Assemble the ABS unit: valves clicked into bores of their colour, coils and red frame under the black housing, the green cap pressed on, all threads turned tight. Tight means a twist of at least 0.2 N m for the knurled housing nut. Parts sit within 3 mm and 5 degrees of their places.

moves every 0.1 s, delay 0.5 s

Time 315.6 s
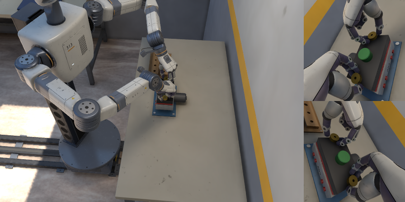C551 R517763470500600499579501562026t514525625i523566625m506567625r489543556l478541551e440704398 L519763504499600500426500567026t516474624i524433625m506433625r490457558l478459553e493705603

R500500501500464500500t501501500i500501500m500501500r500499503l501498503 L500500500501464500500l501500502
R500500501500484500500i501501501m500501501r501498503l501499502 L499501500502484501500r500500501
Rr501498504l501498503
Ri501501500r500499503l501498503 L499500500l500501501
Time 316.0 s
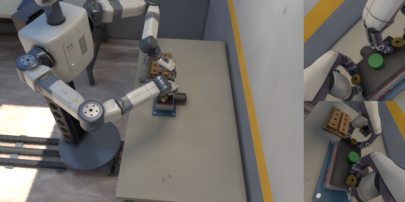C551 R517763470500600500533500595026t514525624i523566625m506567625r490542558l478541552e444712403 L519763503500600499401500516027t515474624i523432625m507432625r490459564l478460556e499710592

hold
Rr500500502l500500502 L501500500500500500500
R500500500499501500500t500505500i500496500m500495500r500501503l500501503 L500500500500501500500t500496500i500504500m500505500
R500500500500508500500i500496500l500501502 L500500500500508500500l501500501
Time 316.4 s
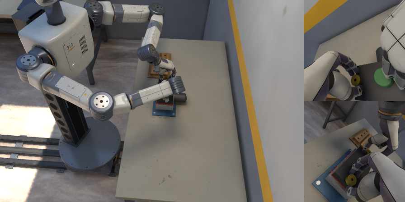C551 R517763471500600501483499599027t515525624i523567625m506567625r490540560l478540555e450713416 L520763503500600499406500467028t515475624i523432625m507432625r490460565l479460558e504714578

R500500499500517500500 L500500500500517500500t500501500i500504500e496493517
R500500499500532500500t501506499i499499500m500498499 L500500501500532500500t500492498i500502499m500502499r500500499l501500500
R500500500500545500500t503518494i498493497m500493496r500500497l500501498 L500500501500545500500t502478493i499508497m499507496r500500497l500500497
R499500501500549500500t504526490i498488496m500489494l501500497 L500500502500549500500t503465486i498514495m499513493e481484546
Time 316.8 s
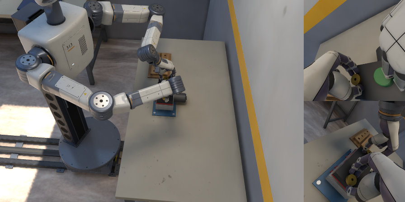C551 R517763470500600501483499599027t515526624i524568625m506568626r490539564l479538558e451713416 L520763503500600500406500467028t515475624i523432625m507432625r490460566l478461559e504714578

R499499502501546499500t504522492i498489496m500491496r500500497l501501497 L501500502499546500500t503463483i498515494m499515492r500500497
R499499503501543499500t505522492i498487496m500490496r500500497l501501498 L502499502499544500500i498516494m499516493r500500497l501499498
R500499503501542499500r500500497l501500498 L502499502499543500500t501466485l501499498
R500499503501542500500t506521493i499489497m499491497r500500497l500500498e499492497 L502500502499543499500t499469487i498514495m500514494r500500497l501499498e487486520
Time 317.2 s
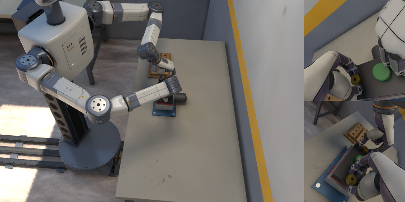C551 R517763470500600500506500600020t514529624i524565625m506563625r490540566l479539560e447713410 L520763503500600500401500489022t516474624i523437625m506437625r490459566l479461560e503712583

R500499503501542500500t506519494i499491498m499493498r500500497l500500498 L502500502499543500500t498473489i498512496m501512495r500500497l500500498
R500499503500542500500t506517495i499493498m500494498l500500498 L502500502499542500500t497478492i499509498m501509497l500500498
R501499504500542499500t505513496i499494498m500496498r500501497l500501498 L503500501499541500500t496482494i499507498m500507497r500499497l500500498
R502499504500542499500t505510498i499496499m500497499l500501498 L503500501499541500500t496487496i499505499m500505498l500499498
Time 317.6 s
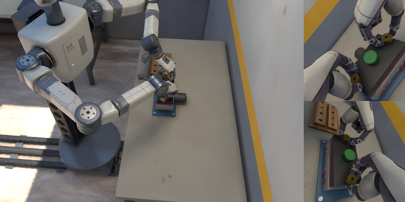C551 R517763470500600499565500576016t513531624i523564624m506561624r490540562l479540556e440710398 L519763503499600501414499551016t519469623i523438624m505438624r490460562l479460556e496707599

R502499504500542500500t505508498i500497499m500498499e517504525 L503500501499542500500t496490497i499504499m500504498
R502499504500542500500m500499499r499501499l500501499e519501529 L503500500499542500500t496491498r500499499l500499499
R502499504499546500500l500501499e521503536 L503500500499546500500t496489497i499505498m500506498l500499499
R503499503499552500500t506509498r500501499e523507545 L503500500500552500500t497485496i499506498m500507498r499499499
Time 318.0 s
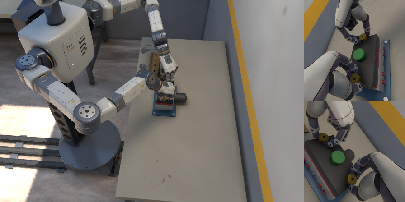C551 R517763469499600500596500529017t513531624i524564625m506561625r490540559l479540554e440708398 L519763503499600501456499590017t518469624i523438624m506437624r490460559l479460554e492702605

R503499503499545500500t506513497i499496499m500496499r500502499 L503500500499546500500t497484495i499507498m500507497r499499499
R503499503499525500500t507515496i499494499m500495499 L503500499499526501500t498483495i499509498m500510497
Rt507517495m500495498
R503499502500501500500t507516496 Lr500499500
